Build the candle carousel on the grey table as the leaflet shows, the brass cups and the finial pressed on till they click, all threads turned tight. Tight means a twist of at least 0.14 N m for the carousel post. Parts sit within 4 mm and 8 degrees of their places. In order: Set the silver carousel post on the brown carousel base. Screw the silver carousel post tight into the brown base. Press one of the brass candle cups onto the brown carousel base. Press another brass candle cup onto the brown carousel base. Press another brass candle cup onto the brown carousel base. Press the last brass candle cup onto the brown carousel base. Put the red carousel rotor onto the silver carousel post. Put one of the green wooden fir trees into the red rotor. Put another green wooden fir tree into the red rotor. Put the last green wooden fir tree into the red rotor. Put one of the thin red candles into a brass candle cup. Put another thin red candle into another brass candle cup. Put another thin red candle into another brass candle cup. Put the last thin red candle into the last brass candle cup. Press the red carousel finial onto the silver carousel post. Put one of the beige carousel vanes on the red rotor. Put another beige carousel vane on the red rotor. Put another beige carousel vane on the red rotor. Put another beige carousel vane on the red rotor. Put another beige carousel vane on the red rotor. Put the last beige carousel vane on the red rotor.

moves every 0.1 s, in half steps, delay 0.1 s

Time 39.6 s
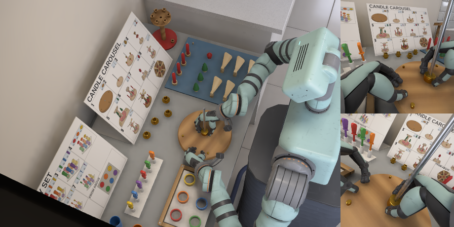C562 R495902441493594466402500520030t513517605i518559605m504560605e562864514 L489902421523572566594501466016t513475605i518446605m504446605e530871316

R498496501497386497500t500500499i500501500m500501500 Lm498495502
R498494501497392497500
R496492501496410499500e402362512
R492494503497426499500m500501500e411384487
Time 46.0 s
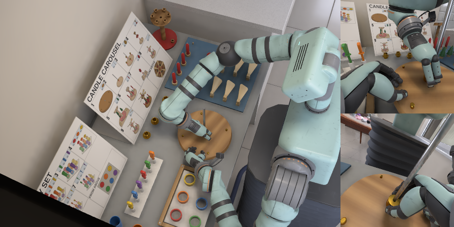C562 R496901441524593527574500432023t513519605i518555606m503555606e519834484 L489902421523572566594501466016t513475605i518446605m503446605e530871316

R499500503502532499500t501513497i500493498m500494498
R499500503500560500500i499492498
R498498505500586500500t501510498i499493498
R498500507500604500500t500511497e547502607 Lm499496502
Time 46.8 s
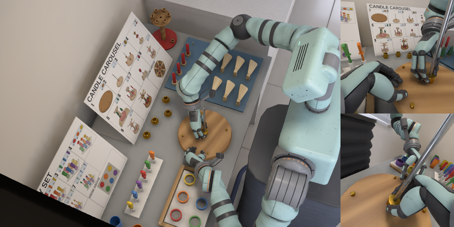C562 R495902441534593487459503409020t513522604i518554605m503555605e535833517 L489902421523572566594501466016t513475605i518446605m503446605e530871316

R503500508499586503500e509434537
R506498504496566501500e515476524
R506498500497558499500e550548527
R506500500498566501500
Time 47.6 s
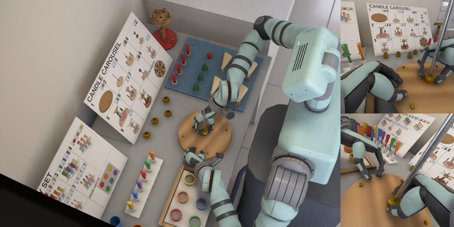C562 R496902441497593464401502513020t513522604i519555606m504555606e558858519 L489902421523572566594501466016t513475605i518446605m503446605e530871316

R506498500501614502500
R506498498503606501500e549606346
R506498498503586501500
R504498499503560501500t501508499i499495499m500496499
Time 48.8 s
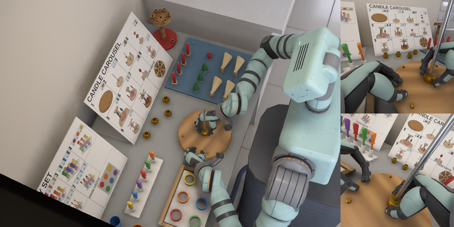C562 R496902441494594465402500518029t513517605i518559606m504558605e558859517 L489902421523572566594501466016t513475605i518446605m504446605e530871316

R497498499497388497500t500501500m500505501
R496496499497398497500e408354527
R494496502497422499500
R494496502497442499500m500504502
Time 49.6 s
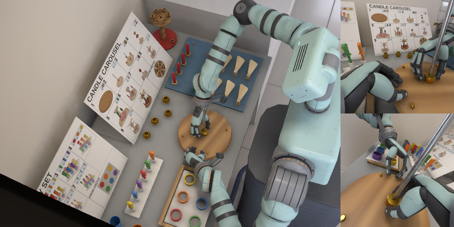C562 R495902442530594483445502416030t513518605i518560606m504561605e535828519 L489902421523572566594501466016t513475605i518446605m504446605e530871316

R503498490497390497500m500502502
R503498490497388499500
R504498492500388500500m500500501
R504498494502390499500t500503500i499495500m499497500
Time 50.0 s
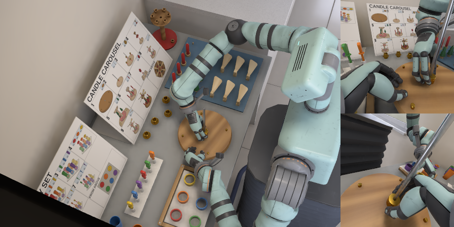C562 R495902441535593506515500401031t513518605i518560606m504562606e527834506 L489902421523572566594501466016t513475605i518446605m504447605e530871316

R504498494502404499500t500505500i499493499m499493499
R505498496502422499500t500505500i500492499m500493499
R504498499503454501500t500502500i500498499m500493499 Lm498496502
R501498502503484501500t499500500m500494500
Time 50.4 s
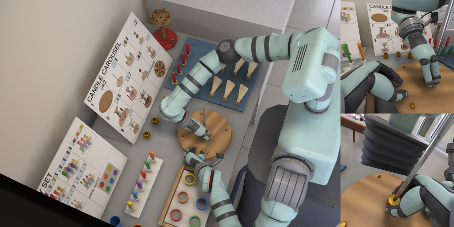C562 R496902441524593526573500431022t513520605i518555606m503555606e519834484 L489902421523572566594501466016t513475605i518446605m504446605e530871316

R501498504502496499500t500504499i500496499m500499499
Rt500510497i500492498m500498498
R501498502t501515496i499489497m501496497
R501498502501504502500t501512497i499491497
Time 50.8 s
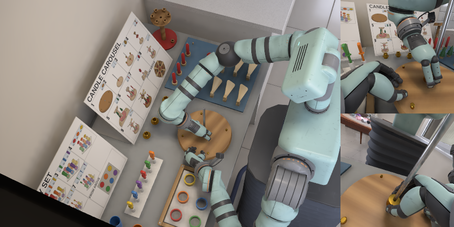C562 R496902441524593527574500432020t513522604i518555605m503555605e518834484 L489902421523572566594501466016t513475605i518446605m503446605e530871316

R501496502501526502500 Lm499496502
R499496504500554500500i499490497
R499498504498582501500t501513497m500495499
R498498505498602501500
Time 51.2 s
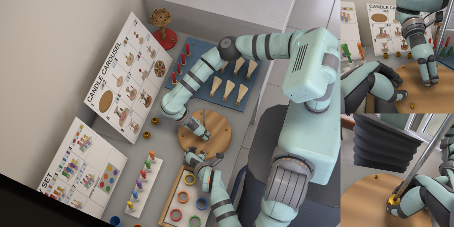C562 R496902441530593520552501415020t513522604i518555605m504555605e520835489 L489902421523572566594501466016t513475605i518446605m503446605e530871316

R498496507500610500500
R501498508500612500500
R501500508499612503500
R501500508501610502500
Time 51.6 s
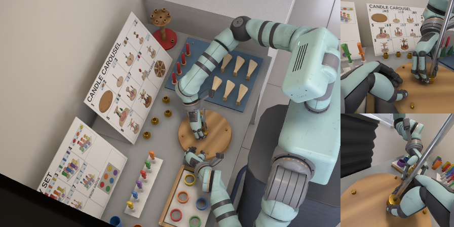C562 R495902441533594489463502407020t513522604i518555605m503554605e535835516 L489902421523572566594501466016t513475605i518446605m503446605e530871316

R503498508498598501500
R508498504496584499500e547512536
R508498499496578499500e582586522 Lm499497502
R507500502498590501500e599626497 Lm499497502
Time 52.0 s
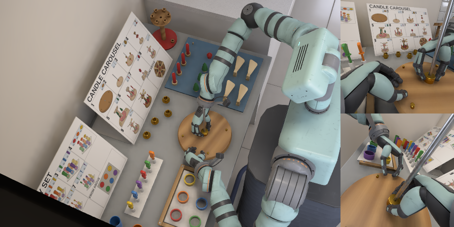C562 R496902441522593471417502444020t512522604i518555605m503555605e542833524 L489902421523572566594501466016t513475605i518446605m503447605e530871316

R507500502501606502500
R507500502501614502500
R504498501501614502500 Lm499496502
R504498499501614502500
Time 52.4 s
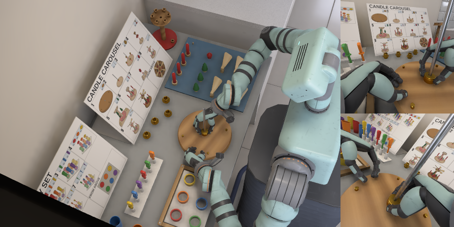C562 R496902441495593465402502518020t513522604i518555605m503555605e561860518 L489902421523572566594501466016t513475605i518446605m503446605e530871316

R506498498501610502500
R506498498503592501500t503514496e537568353
R504498499503570501500t502511497i500493498m500497498e518534390
R502496499503542501500t500504499i500497499m500499499
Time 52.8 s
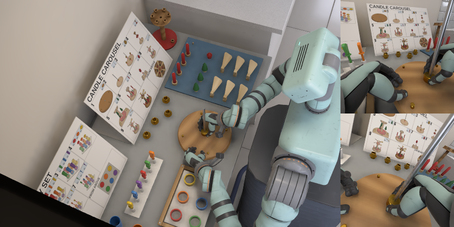C562 R496902442471593479443501582020t513521605i518554605m503554605e572882482 L489902421523572566594501466016t513475605i518446605m504446605e530871316

Rt499500500i500501500m500501500
R501498502501480502500t500499500m500501500
R499498503500444500500t500498500i500502500m500502500e476470606
R497498503500416500500t500498500i500502500m500502500
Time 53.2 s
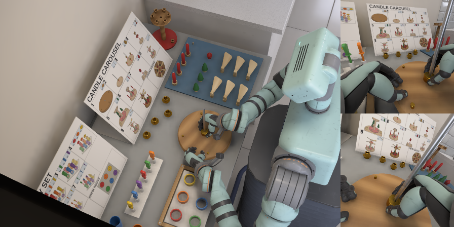C562 R496902441472593478438500579023t512520605i518556605m503556605e572882482 L489902421523572566594501466016t513475605i518446605m504446605e530871316

R497498503497398499500t500496500i500504500m500505500e446402664
R499498503499390498500t500497500i500504500m500505500
R499498503499386498500t500499500m500506501
R498498501497386497500m500505501
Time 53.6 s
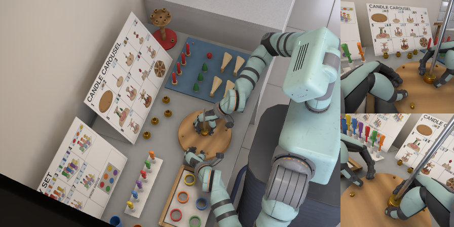C562 R496902441499594466400500503031t512517605i518560605m503559604e559857519 L489902421523572566594501466016t513475605i518446605m503446605e530871316

R498496501497392497500m500505502
R496496501495408498500m500505502e405362515
R494496502497426497500
R491496503500436500500m500504502
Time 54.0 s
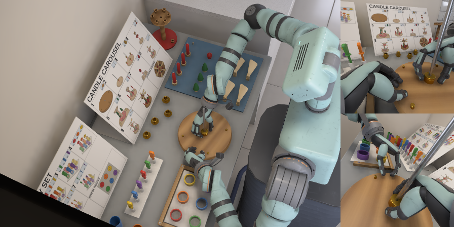C562 R496902441523593473421501438031t512517605i518561605m504561604e540830523 L489902421523572566594501466016t513475605i518446605m504447605e530871316

R492498501502426499500m500504502e472512470
R498498494499404498500m500504502
R504498492497390497500
R501498491497388497500
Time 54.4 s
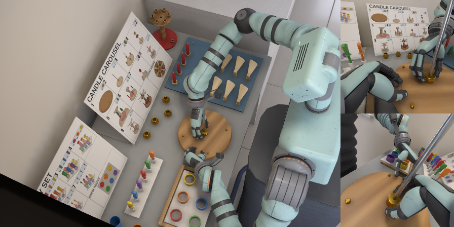C562 R495902442534594490467502406032t512517605i518561605m504562605e535833517 L489902421523572566594501466016t513475605i518446605m503446605e530871316

R501498491497388499500
R506498492500388500500t500501500i500499500m499502501
R506498494502400499500t500506500i500495500m500495500e450488395
R505498496502416499500i500495500
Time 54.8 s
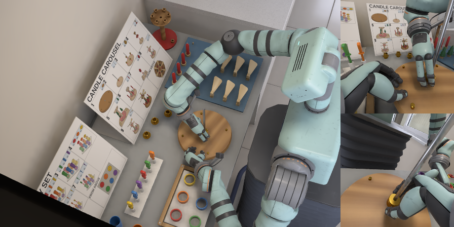C562 R496902441530594519554500416029t512519605i518559605m503562606e521835491 L489902421523572566594501466016t513475605i518446605m504446605e530871316

R504498499502444499500t500505500i500495500m500494500
R502496499502476499500t501500500i500495500m500495500
Rt500499500i500499500m500494500
Rt500502499i500498499m500499499
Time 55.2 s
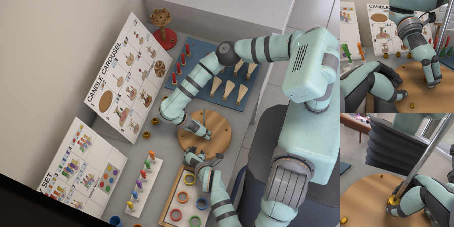C562 R496902441524593527573500432023t513520605i518556606m504556606e518834484 L489902421523572566594501466016t513475605i518446605m504446605e530871316

R501498502t500509498i500495499m500499499
R501498502501518502500t500514497i499492498m500497498
R501498502499546503500t500511498
R499498503498572501500
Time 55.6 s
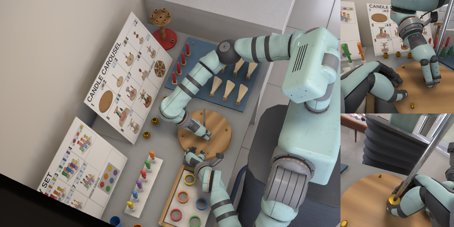C562 R496902441527593523561501421021t513522605i518555606m504556605e520835489 L489902421523572566594501466016t513475605i518446605m504446605e530871316

R499498503500594500500m500496499e539504592
R499498504500608500500t501512497i500492498
R500498506498610501500t501514496i500491497m500496499
R500498506498610501500e563488592
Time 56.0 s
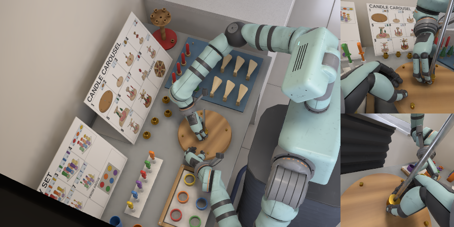C562 R496902441536593502499502400020t513522605i518554606m503556605e527835505 L489902421523572566594501466016t513475605i518446605m503446605e530871316

R501500508501612502500t501515496
R500500506501598502500e517438549
R503498503496576501500t501514496m500496499e508452527
R504498501496562499500e537522525
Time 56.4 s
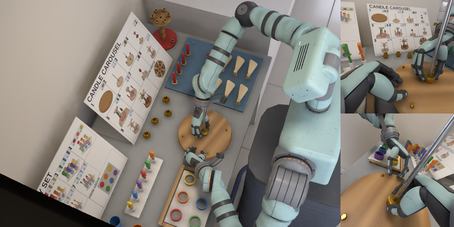C562 R495902441524594475426501433020t513523605i519555605m503555605e536825522 L489902421523572566594501466017t513475605i518446605m503446605e530871316

R504498501497560499500
R505500502500578500500
R506500500503600501500
R504500501501610502500
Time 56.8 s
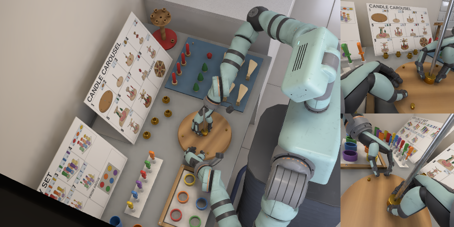C562 R496902441507594465401502484020t511523604i519555605m503556605e553847523 L489902421523572566594501466016t513475605i518446605m503447605e530871316

R504500501501614502500
R504498501501614502500t504514496
R504498499503610501500
R504498499504596501500
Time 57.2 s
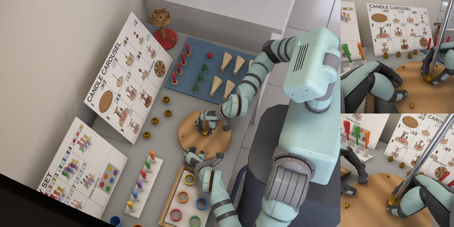C562 R495902442478593471423502563020t513522604i518554605m503555605e566875499 L489902421523572566594501466016t513475605i518446605m503446605e530871316

R504498499504576501500e536556362
R504498499502544499500
R503498501502516499500
Lm498498502
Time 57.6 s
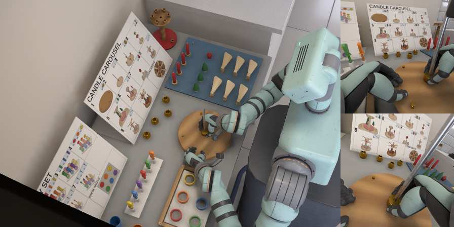C562 R495902442470593482450501587020t512522604i519554605m503555605e571882480 L489902421523572566594501466016t513475605i518446605m504446605e530871316

hold
R501498502500500500500
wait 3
Rt504513497i499492498m500497499
Rt502506499i499497499m500499500 Lm499497501
Rt500499500i500501500m500501500
hold
Rt500499500i500502500m500502500
Rt500499500i500502500m500503500
Rt500497500i500504500m500504500
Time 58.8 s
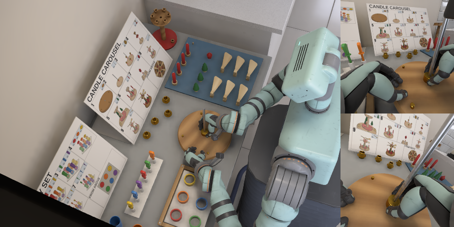C562 R496902442469593482451501587025t511519605i518556605m503557605e571882480 L489902421523572566594501466016t513475605i518446605m503446605e530871316

Rt501497500m500504500
hold
Rt500499500m500502500
Rm500502500
R502498499500484500500 Lm500498502
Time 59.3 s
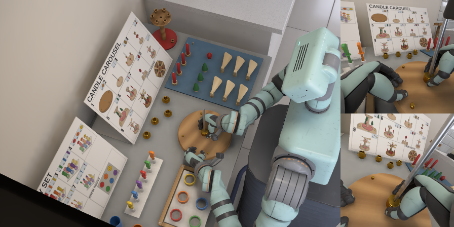C562 R495902442469593482451501587031t512516605i519559605m503560605e571882480 L489902421523572566594501466016t513475605i518446605m503446605e530871316

R501496502501462502500
R499496504501440502500e468456613
R499498503500422500500t500501500i500501500 Lm499498502
R497498503499414498500t501501500
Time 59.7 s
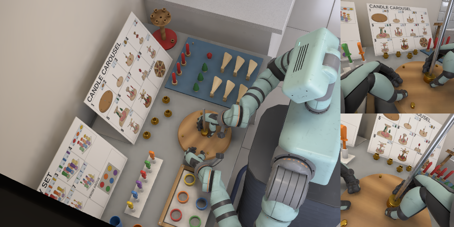C562 R495902441478594472419499559032t511516605i519560605m503562605e565873501 L489902421523572566594501466016t513475605i518446605m504446605e530871316

R497496503499412498500t501502500i499499500e454398616
R499496503497422499500t501506500i499495500m500496501
R499496503497436499500
R499496503497458499500t500505500i500495500m500496501 Lm498497502
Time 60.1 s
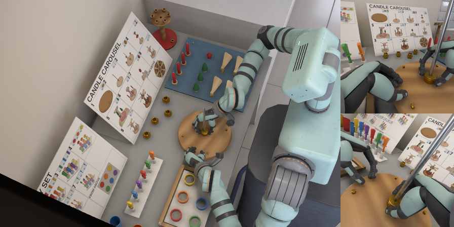C562 R495902441497594465400499506025t513520605i518557605m503558605e557855520 L489902421523572566594501466016t513475605i518446605m504447605e530871316

Rt500500499m500495500
Ri500499500m500495500
Rm500494500 Lm499497502
Rt500505500i500496499m500499500
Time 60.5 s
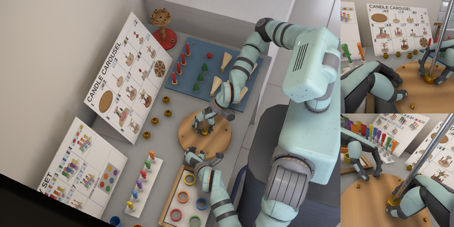C562 R495902442500593464400500499023t513519604i518556606m503554606e556852522 L489902421523572566594501466016t513475605i518446605m503447605e530871316

R504498499500514500500t501511499i500492498m500499499
R504498499500536500500t501516497i499490497m500497498e514538474 Lm499496502
R506498498500560500500i499490497m500496498
R504498499500578500500t503514496i499489497m500494498
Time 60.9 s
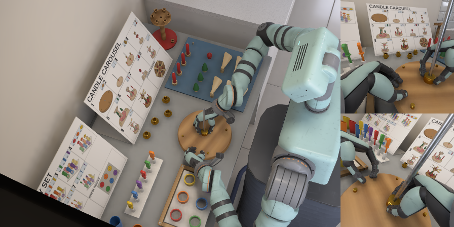C562 R495902441492593465403500524020t510522604i518555606m503555605e559860516 L489902421523572566594501466016t513475605i518446605m503446605e530871316

R504498499502586499500e536594394
R504498499503588501500t507514497
R503498497503580501500
R503498497503566501500e530548383
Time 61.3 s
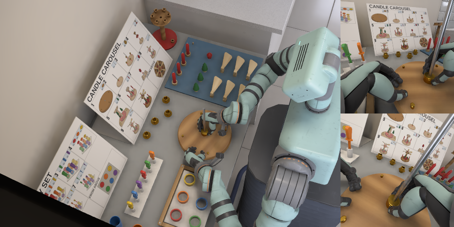C562 R495902442474593476435501576020t509522604i518554606m503554605e568879491 L489902421523572566594501466016t513475605i518446605m503446605e530871316

R504498499503542501500t509515496
R502498499500518500500
hold
hold
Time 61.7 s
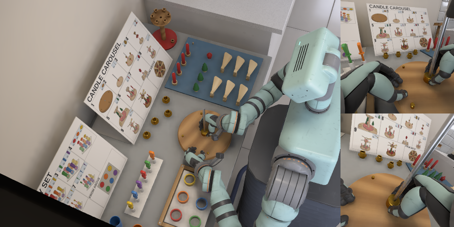C562 R496902442470594482450501587019t508522604i518554606m503554605e570882481 L489902421523572566594501466016t513475605i518446605m503446605e530871316

Rt507510498i499493498m500497499
Rt502502500i500498500m500499500
Rt500499500i500501500m500501500
Rt500499500i500501500m500502500 Lm499497501
Rt501498500i500502500m500502500
Rt501498500i500502500m500503500
Rt502495500i500506499m500506500 Lm499497502
Rt503496500i499505499m501506499
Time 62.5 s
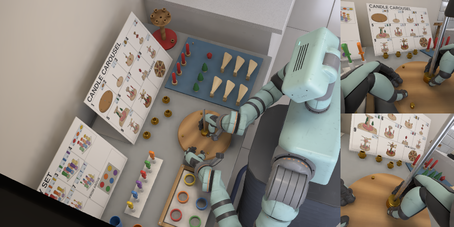C562 R496902442470594482450501587026t508519604i519557606m503557606e570882481 L489902421523572566594501466016t513475605i518446605m503446605e530871316

Rt503499500m501505499
Ri499501500m501501500
R503498501501494502500t502501500
R500498500501474502500m500499500
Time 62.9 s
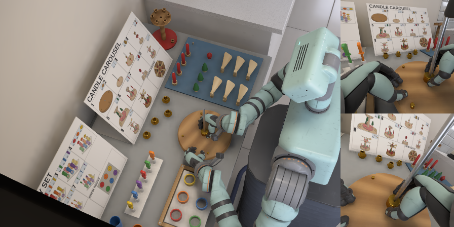C562 R496902442470594482450500586033t511517604i518562605m504563605e570882481 L489902421523572566594501466016t513475605i518446605m504446605e530871316

R498498501501452502500i500499500m500499500e473468590
R497498503500432500500
R497498503499420498500e452416634 Lm499498502
R497496503497414499500
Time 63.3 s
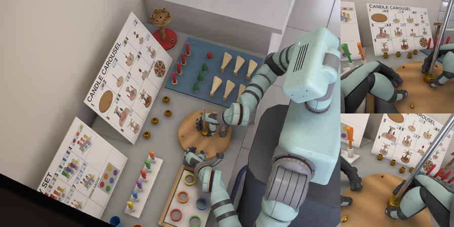C562 R495902441480594471416499554031t513517604i518561605m504561605e562870505 L489902421523572566594501466016t513475605i518446605m504446605e530871316

R497496503497416499500t500503500i500496500m500497500
R499496503497428499500t500505500i500495500m500496500
R500496500497448499500i500494500m500496500e474434545
R500496500498472501500t500499500i500494500m500496501
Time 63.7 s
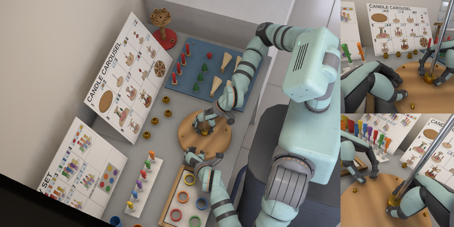C562 R495902441498593465400499504024t513520604i518556605m504557605e555853521 L489902421523572566594501466016t513475605i518446605m504447605e530871316

Ri500494500m500496501
Ri500499500m500495500
R503498501499500498500t501509499i500494498m500498499 Lm498496502
Rt502521495i499486495m500495497
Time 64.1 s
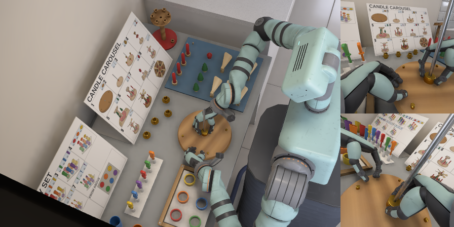C562 R495902441499593464400499500023t513518604i518554606m504554606e555851522 L489902421523572566594501466016t513475605i518446605m504447605e530871316

Rt503531488i499479491m500491495
R502498499500502500500t503530487i499478490m500489495
R503496501500508500500t503530487i499477490m500488495
R503496501502516499500 Lm499497502
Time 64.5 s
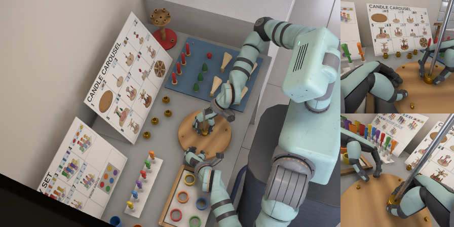C562 R495902441499593464400500502018t513523604i517553605m503554605e555851522 L489902421523572566594501466016t513475605i518446605m503446605e530871316

R504496501502524499500
R505496502500528500500
R503496503500530500500
R503498503500530500500
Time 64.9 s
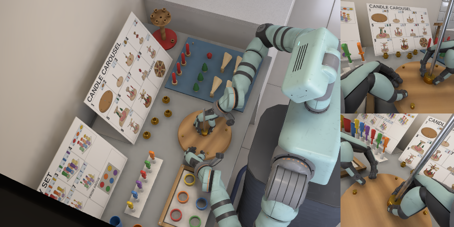C562 R495902441492593465402500522018t510523604i517553606m503555605e558858517 L489902421523572566594501466016t513475605i518446605m503446605e530871316

R503498503500532500500e510530473
R504498505500532500500
R504498505500532500500
R506498504500530500500t509529488m501487495
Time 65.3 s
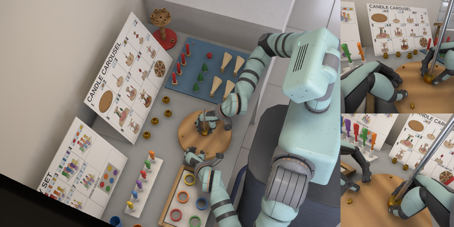C562 R495902441485593467410501543018t508523603i518553606m503555605e560865510 L489902421523572566594501466016t513475605i518446605m503446605e530871316

R506498504501526502500 Lm499496502
R504498505503520501500
Rt511529488
R504498505500504500500
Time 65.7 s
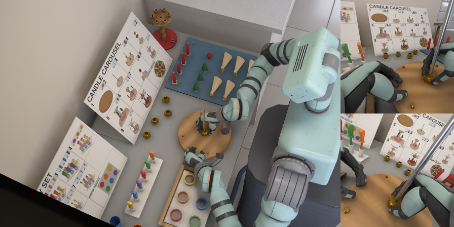C562 R495902441481594470416500555018t507524603i518553606m503555605e562870506 L489902421523572566594501466016t513475605i518446605m504446605e530871316

hold
Rt512529488
R503498501500500500500
hold
hold
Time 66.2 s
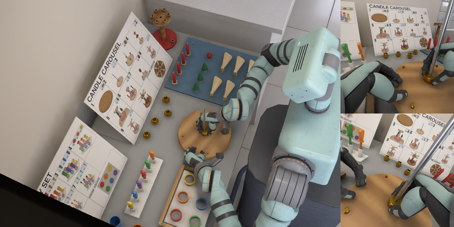C562 R495902441481593470416500554018t508523604i518553606m503555605e562870505 L489902421523572566594501466016t513475605i518446605m504446605e530871316

Rt513529487
R503498501500500500500
hold
hold
